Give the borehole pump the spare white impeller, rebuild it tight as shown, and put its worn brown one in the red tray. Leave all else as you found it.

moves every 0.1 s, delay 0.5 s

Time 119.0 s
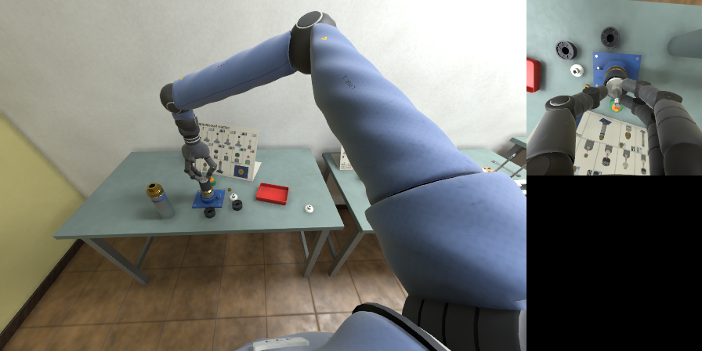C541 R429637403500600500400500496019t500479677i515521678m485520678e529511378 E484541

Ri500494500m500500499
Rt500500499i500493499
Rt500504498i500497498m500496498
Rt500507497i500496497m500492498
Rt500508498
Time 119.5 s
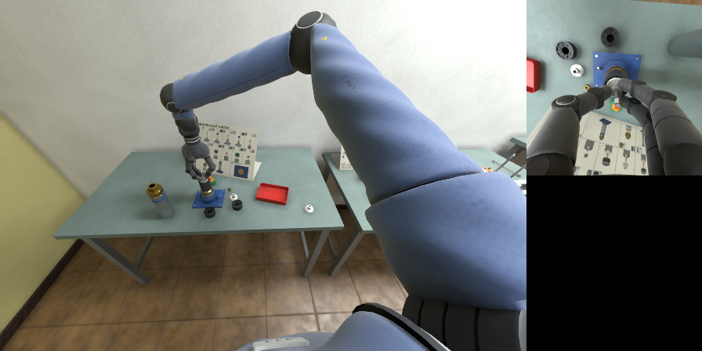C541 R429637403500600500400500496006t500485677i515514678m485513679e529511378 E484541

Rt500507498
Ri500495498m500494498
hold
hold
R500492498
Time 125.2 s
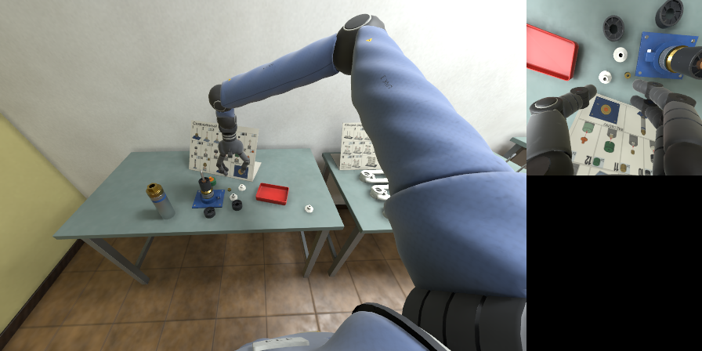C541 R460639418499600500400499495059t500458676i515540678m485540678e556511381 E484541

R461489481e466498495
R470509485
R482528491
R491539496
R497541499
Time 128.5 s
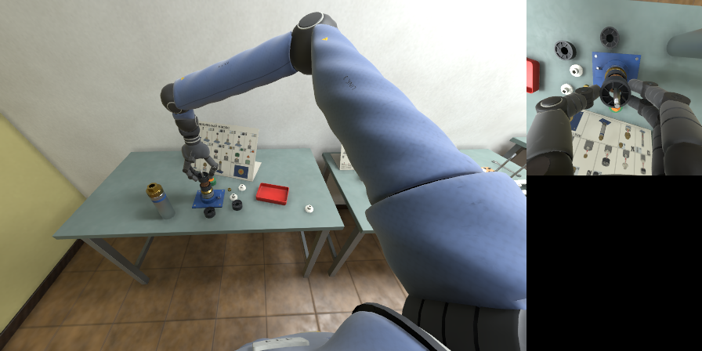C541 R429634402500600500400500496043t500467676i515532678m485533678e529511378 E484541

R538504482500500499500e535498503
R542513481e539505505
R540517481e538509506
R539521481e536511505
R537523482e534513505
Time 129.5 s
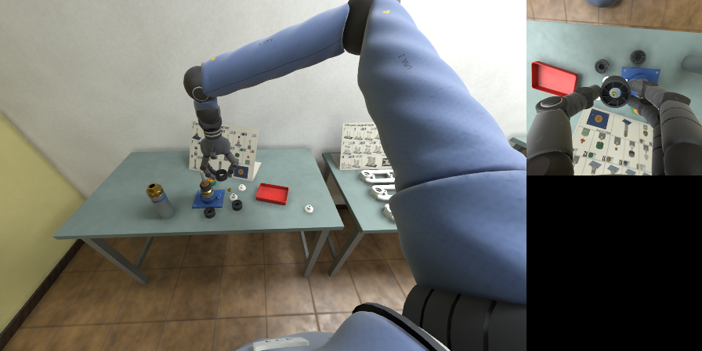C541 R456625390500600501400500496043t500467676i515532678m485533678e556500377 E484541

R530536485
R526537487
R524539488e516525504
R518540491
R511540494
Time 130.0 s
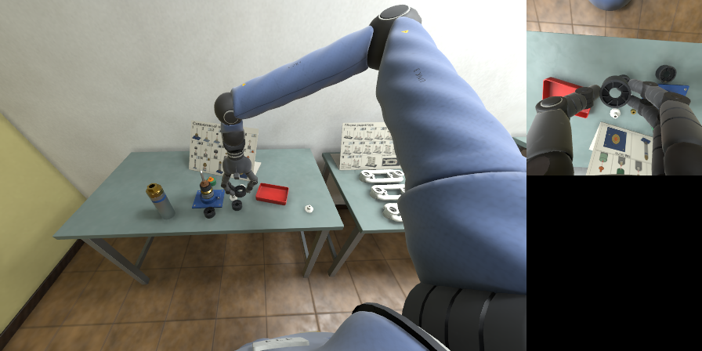C541 R476641382500600500400500496043t500467676i515532678m485533678e573509379 E484541

R505534496
R501523498e498517504
R499511499
hold
hold
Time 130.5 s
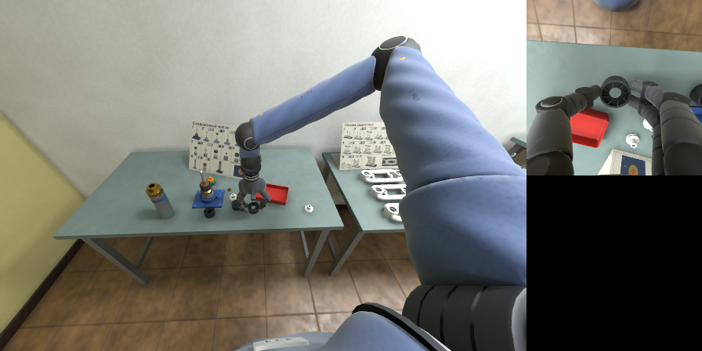C541 R488663376500600500400500496043t500467676i515532678m485533678e582522381 E484541

hold
R499500499500499500500t500506499i500495499m500496499
R499500499500498500500t500499500i500499500m500499500
Rt500498500i500502500m500502500
R500497499t500498500i500503500m500503500
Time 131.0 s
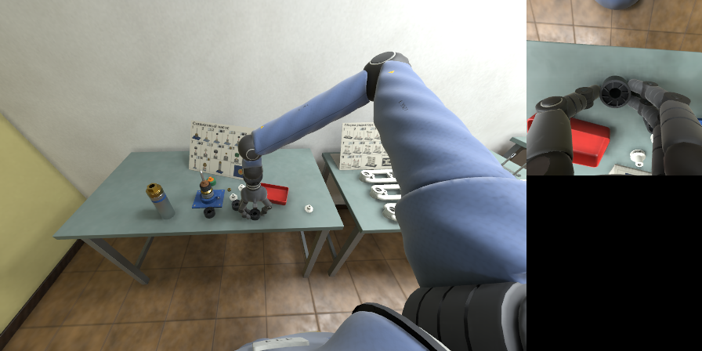C541 R489672376500600500400500496043t500467676i515532678m485532678e581530383 E484541

R500485499t500497500i500504500m500504500
R498469499t500497500m500504500
R493457501i500503500m500502500e503472493
R487451504t500498500m500501500e497468493
R479451508e490470494
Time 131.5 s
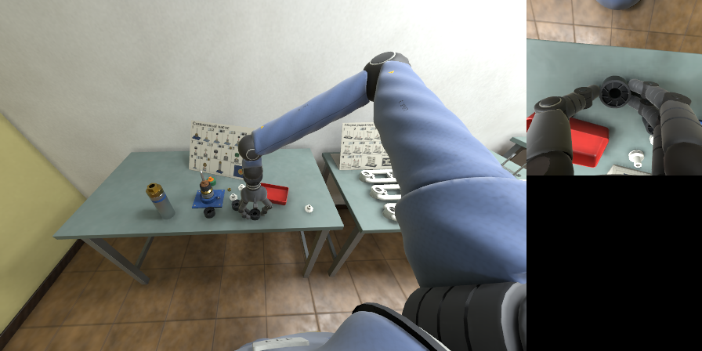C541 R489672376500600500400500494047t500464676i515534678m485534678e581530383 E484541

R473455511
R468459513m500501500
R464461515
R461464515e469481498
R460467516e466483498
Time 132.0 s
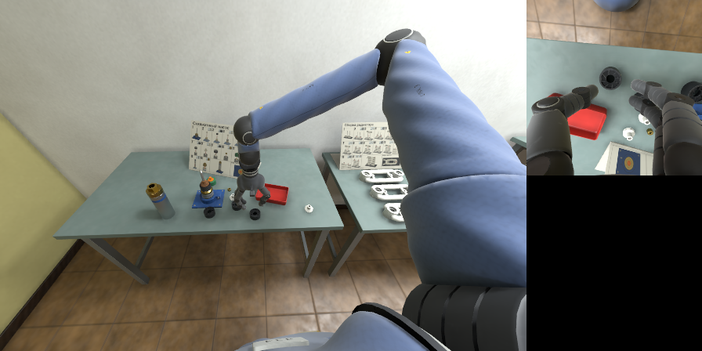C541 R485653377500600500400500494054t500461676i515538678m485537678e582519380 E484541

R459470517501501500500e465486498
R457472517e463488497
R456475518
R455478519
R453482519
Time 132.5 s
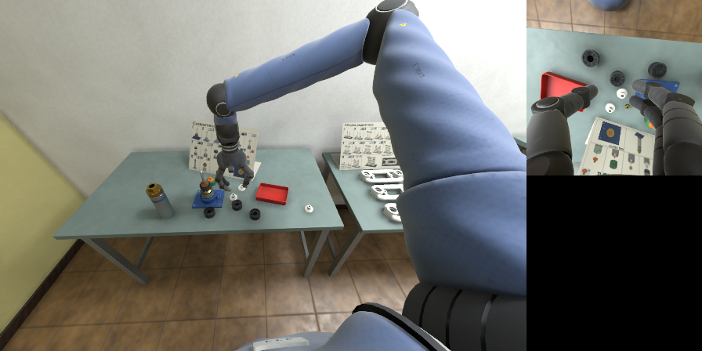C541 R467632385500600500400500494055t500461676i515538678m485538678e569506378 E484541

R454490518e454502497
R463503515e461508499
R474515511e471514502
R487518505e485515504
R497514500e496512504
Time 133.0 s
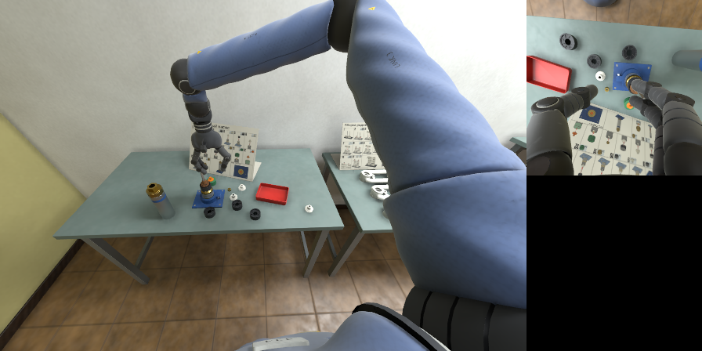C541 R443618396500600500400500495055t500461676i515538678m485538678e548499376 E484541

R501508498e500508503
hold
R499499498500501500500
hold
R499499499500500500500
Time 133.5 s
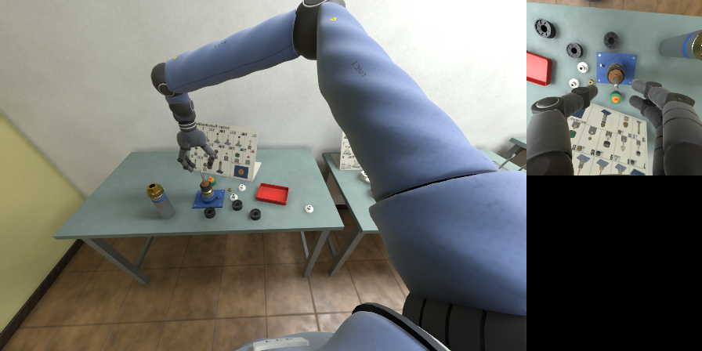C541 R429623403501600500400501495055t500461676i515538678m485538678e530503375 E484541

hold
hold
hold
R500504499t500504500i500496500m500496500
R500510499t500505500i500495500
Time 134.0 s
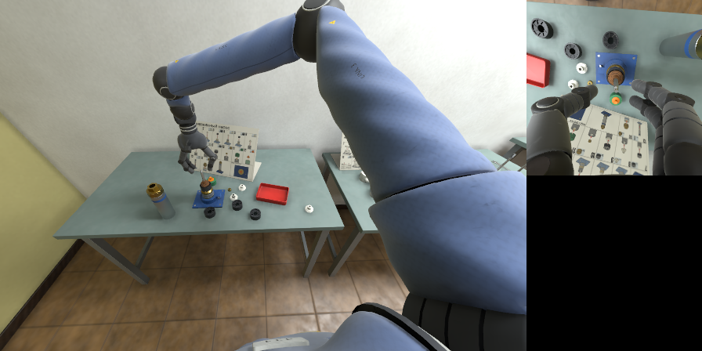C541 R429625402500600500400500495055t500461676i515538678m485538678e530504376 E484541

R500512499i500495500m500496500
R499512499t500505500i500495500m500496500
R499515499t500505500i500495500m500496500
R499519499t500505500i500495500m500496500
R499520499t500505500i500495500m500496500e496514504
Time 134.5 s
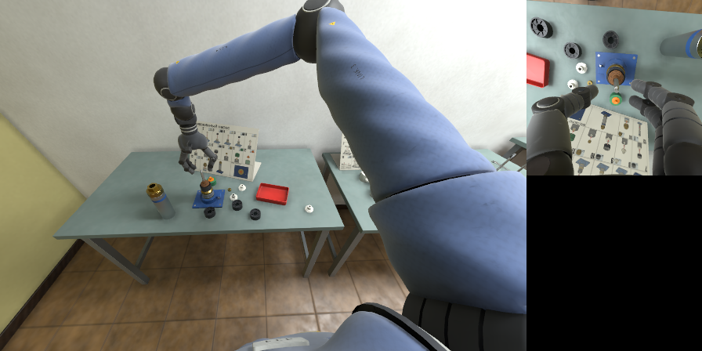C541 R429626403500600500400500495052t500462676i515536678m485537678e530505376 E484541

R499519499t500505500i500495500m500496500e496512503
R500514498t500505500i500495500m500496500
R500509499t500505500i500495500m500496500
R500506499t500505500i500495500m500496500
R499506499t500504500i500495500m500496500
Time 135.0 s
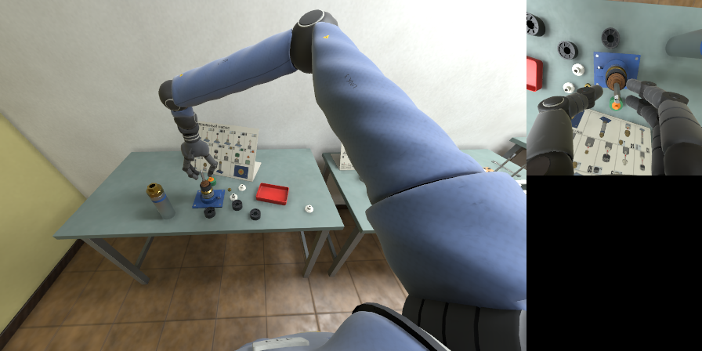C541 R429636403500600500400500495037t500470676i515529678m485531678e529511378 E484541

R499503499t500504500i500495500m500496500
Rt500504500i500495500m500496500
Rt500504500i500495500m500496500
Rt500504500i500495500m500496500
Rt500504500i500495500m500496500
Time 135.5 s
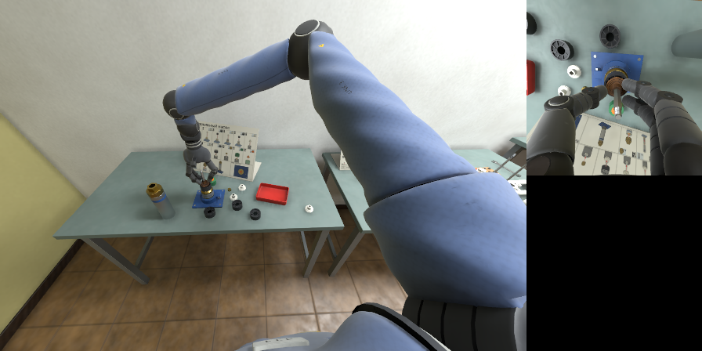C541 R429642403500600500400500495023t500478676i515521678m485525678e528515379 E484541

Rt500504500i500495500m500496500
Rt500502500i500499499m500496500
Rt500499500i500500499m500496500
Rm500496500
Rm500496500
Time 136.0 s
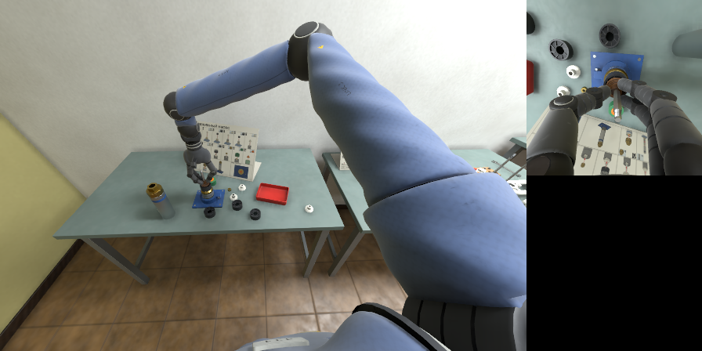C541 R429643403500600500400500495010t500484676i515514678m485519678e528515380 E484541

Rm500495500
Rm500495500
Rm500495500
Rt500502499i500499500m500498499
Rt500505498i500497499m500497498
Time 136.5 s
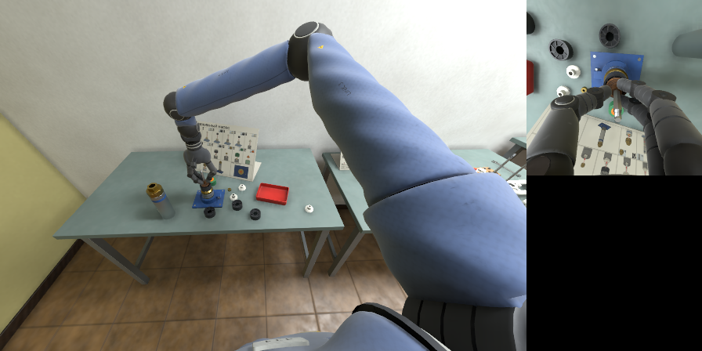C541 R429643403500600500400500495007t500484677i515514678m485514678e528515380 E484541

Rt500508497i500494498m500495497
R500497498m500494497
R500489498t500504498i500496498m500496498
R500479499t500504499
R500466498e501481494
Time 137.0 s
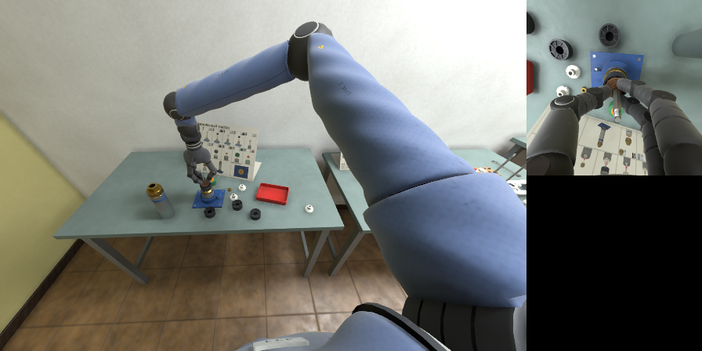C541 R429643403500600500400500495006t500484676i515514678m485511679e528515380 E484541

R499456498e502476492
R499451498e502474491
R501453498e503476491
R512462499e512480493
R525472501i500495499m500495499e524485497
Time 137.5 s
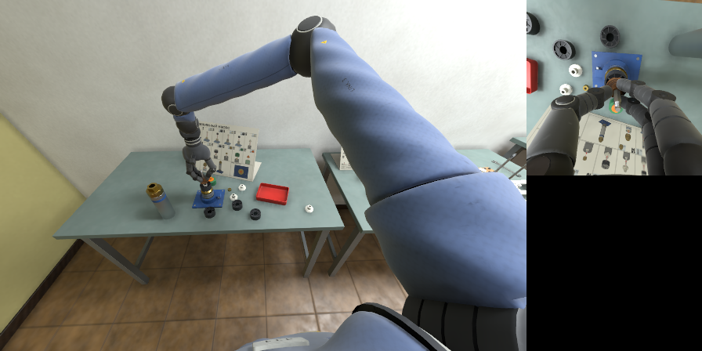C541 R429637403500600500400500495004t500486676i515513678m485511678e529513379 E484541

R539484502t500505497i500495498m500495498e537492501
R549494502t500506497i500494498m500494498e545496502
R553503501i500495498m500495498e547501502
R552507501t500505499i500496499m500496499e547504502
R552511502t500504499e546507501
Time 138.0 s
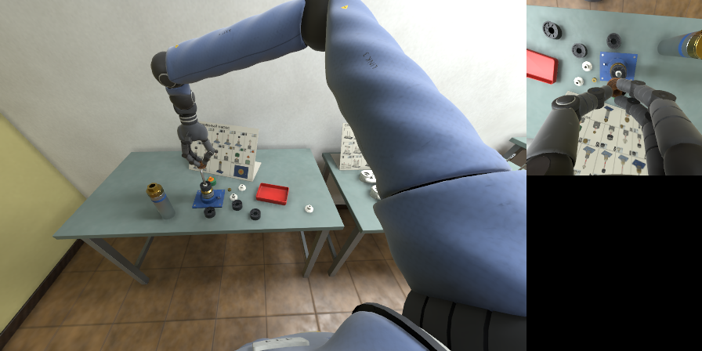C541 R433614403500600501400500495004t500486676i515513677m485511678e534499374 E484541

R551513502e545509500
R551516502e546510499
R550518502e543512499
R549520501e542514498
R547522501e540515497
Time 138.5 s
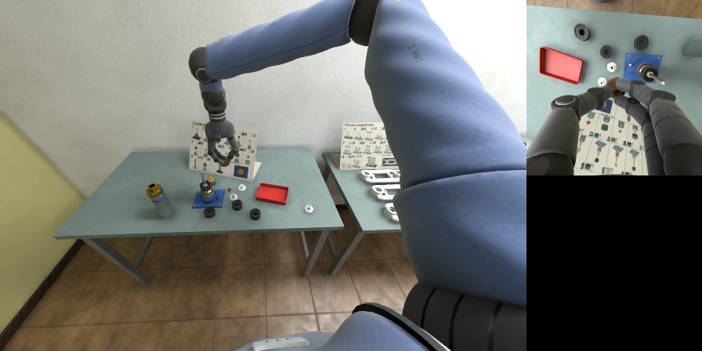C541 R460614405499600501400499495003t500486676i515513678m485511678e559496375 E484541

R547526502e538518497
R545529501e536520497
R539533501e531522498
R535537501e526524499
R525537500e517525502
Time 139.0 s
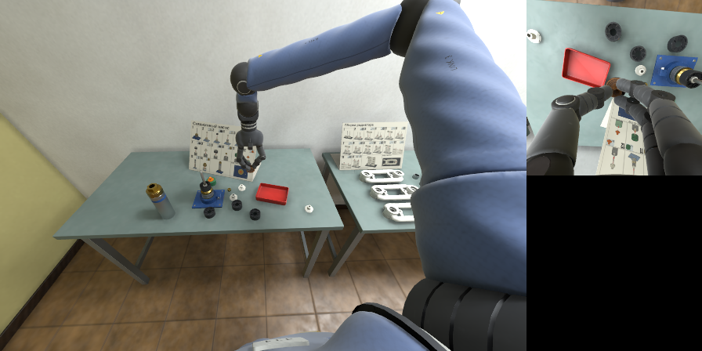C541 R487625406500600500400500495003t500486676i515512678m485511678e583501374 E484541

R514533500e508521504
R505521500m500497498
R500508498t500505498i500495498m500496498
R499500498t500504498i500496498m500497499
hold
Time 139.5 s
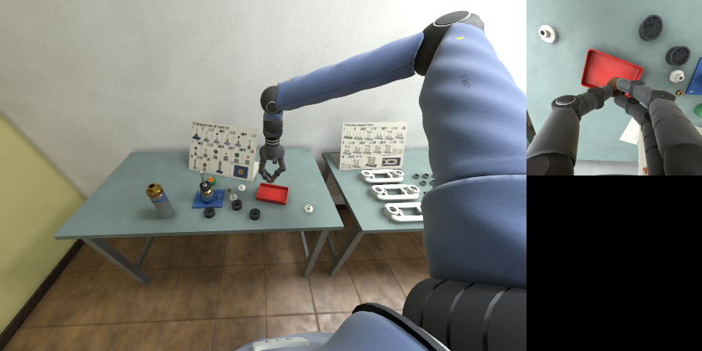C541 R509643408500600500400500495003t500486676i515512678m485511678e602511372 E484541

hold
hold
R501511499
R503524499
R502534499
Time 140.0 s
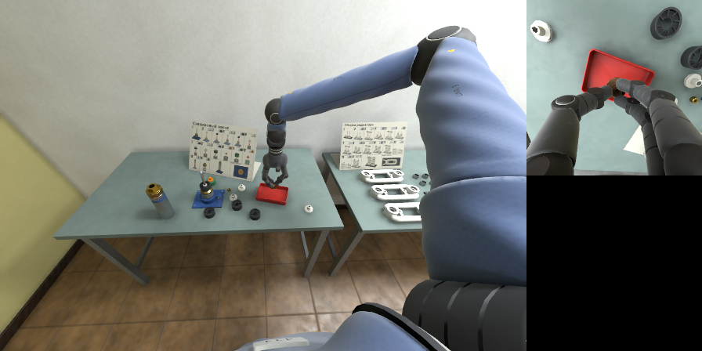C541 R512652408500600500400500495004t500486676i515512678m485511678e603517373 E484541

R501536499e502537508
R500527499e503534506
R500514499e503516502
R499504498
hold
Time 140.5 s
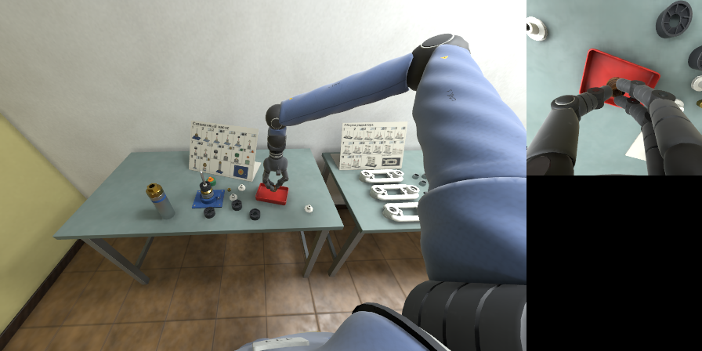C541 R513659408500600500400500496004t500485676i515512677m485511678e603521374 E484541

Rt500505498
Rt500506498i500495498m500496498
Rt500497499i500503500m500503500
hold
Rt500497499m500503500
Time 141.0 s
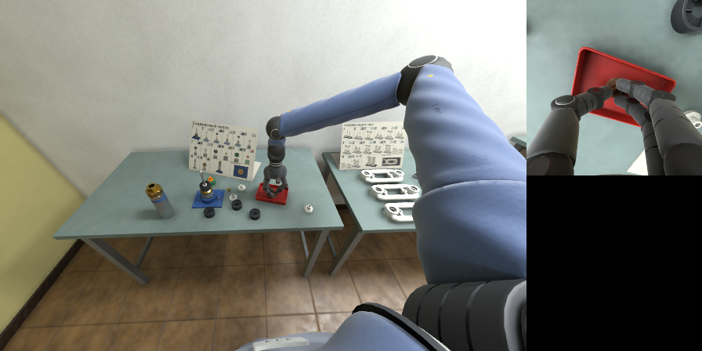C541 R513669408500600500400500495003t500485676i515512677m485510678e603531377 E484541

Rt500496500i500503500m500503500
Rt500494501i500503500
Rt500494501i500503500m500503500
Ri500501500
Ri500499500m500503499
Rm500503499
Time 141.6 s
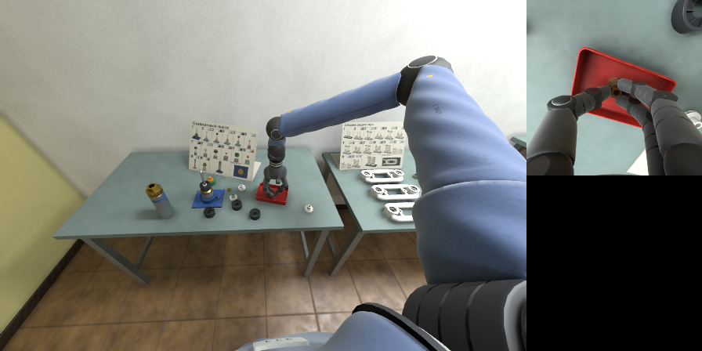C541 R513669408500600500400500496009t500483675i515515677m485513678e603531377 E484541

Rt500499500m500503500
Rt500498501i500500501m500505501
Rm500505501
Rm500505501
Rm500505500
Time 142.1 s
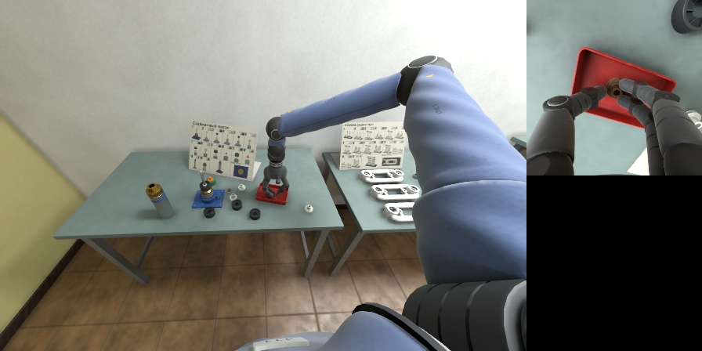C541 R513669408500600500400500496018t500476676i515517677m485516677e603531377 E484541

R499497499t500498500i500510500m500504500
R499486499t500493500i500518500m500508500
R501474498500499500500i500514500
R508465495i500507500
R516463490e524482486
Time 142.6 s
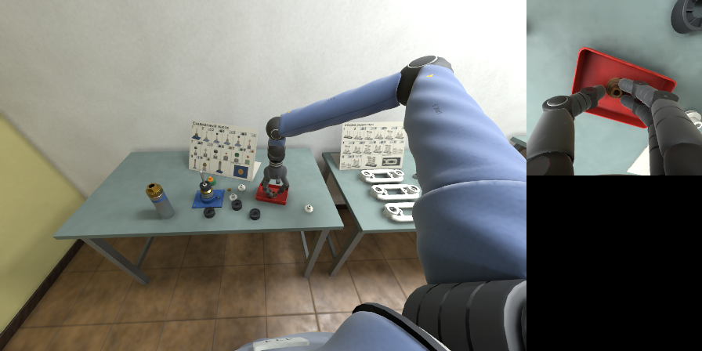C541 R513669408500600500400500495023t500474677i515516678m485523678e603531377 E484541

R526467484e531484482
R534475480e537490479
R538482478e540496477
R540487477e542500475
R541492477e541504474
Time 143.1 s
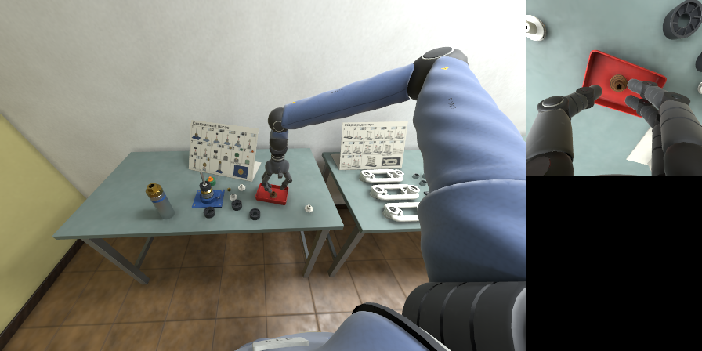C541 R516658406500600500400500495041t500468677i515532678m485531678e607527374 E484541

R542498476e541508473
R540506477e538512474
R537513478e534516476
R526519484e524517484
R515522490e512515493
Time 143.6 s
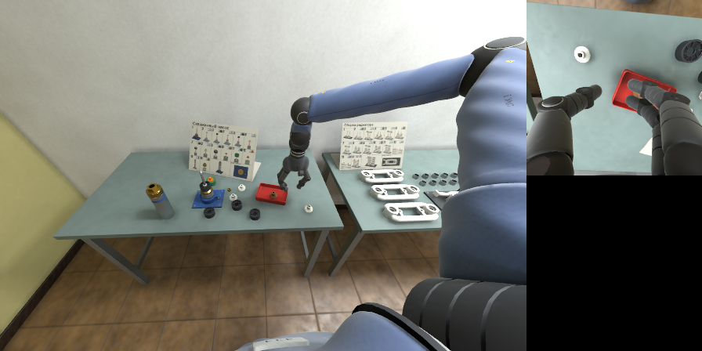C541 R535648396499600501400499495042t500467677i515532678m485531678e628521362 E484541

R506515496e503508499
R501507498e502505500
hold
hold
hold
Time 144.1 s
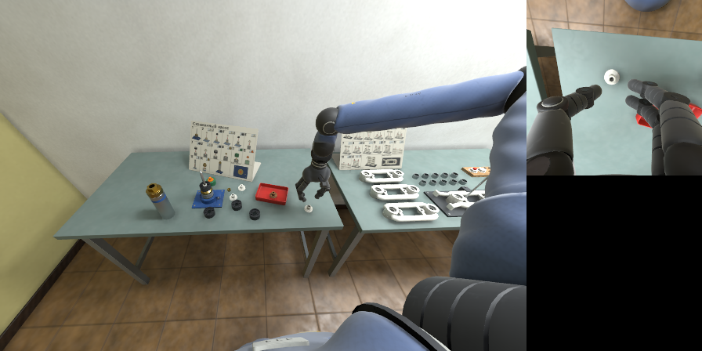C541 R553654386499600500400499495042t500467677i515532678m485531678e646528349 E484541

hold
hold
hold
hold
R499498499
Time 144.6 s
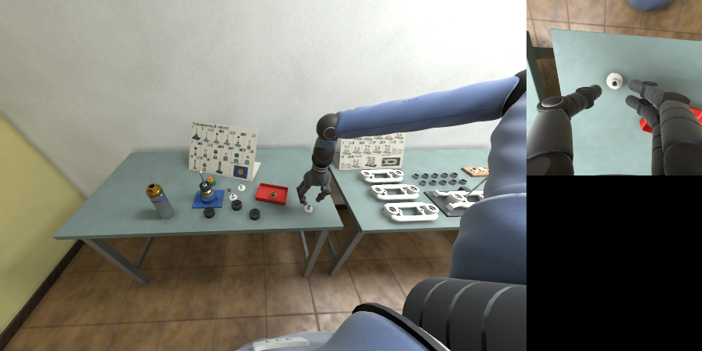C541 R555658386500600500400500495042t500467677i515532678m485531678e647530349 E484541

hold
R499498499
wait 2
R501505500500505500500t500506500i500495500m500495500
R502513501500510500500
R502519500500507500500t500506500i500495500
R500521498t500506500i500495500m500495500e503519502
R499519498t500505500i500495500m500495500e504523501
R500516499t500505500i500495500
R500508499t500505500i500495500m500495500
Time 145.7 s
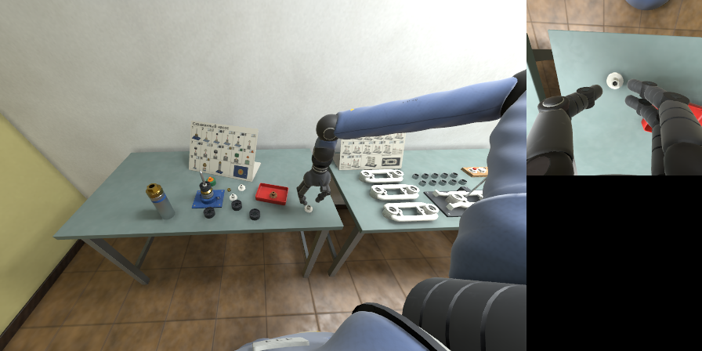C541 R555659386500600500400500500037t500470677i515529678m485529678e647530349 E484541

Rt500505500i500495500m500495500
Rt500505500i500495500m500495500
Rt500505500i500495500m500495500
Rt500505500i500495500m500495500
Rt500505500i500495500m500495500
